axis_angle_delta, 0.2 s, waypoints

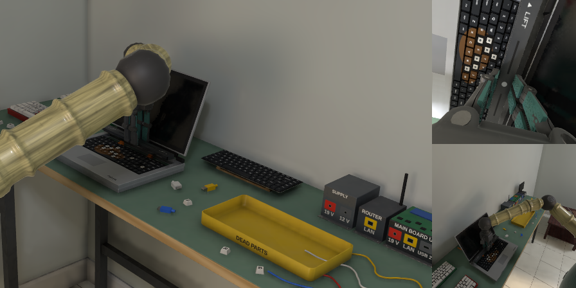R 705 281 66, 0 0 -100, 94 33 0, 29. Camera 31 -1442 779, 44 82 -37, 89 -45 7

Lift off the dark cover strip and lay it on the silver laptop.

position: -2.2 -0.8 0.5; gripper: 2.0
